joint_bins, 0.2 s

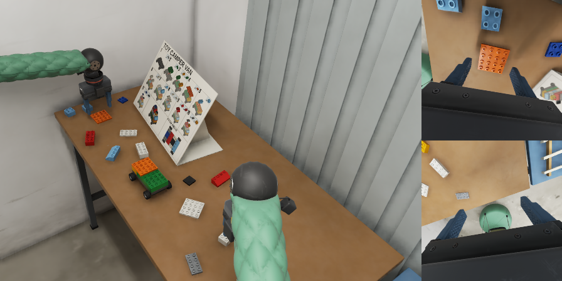R joints 63 36 -63 108 -108 106 -115, 732 -105 255, 0 0 -100, 0 -100 0, 110. L joints 14 69 -18 78 71 -82 97, 652 816 51, 1 -1 -100, 98 19 0, 78. Torso joints 728. Base. Camera 407 -499 993, 38 66 -65, 89 -46 5

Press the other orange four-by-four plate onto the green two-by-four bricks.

128 128 128 128 128 128 128 255 128 127 128 128 128 128 128 180 128 128 128 128
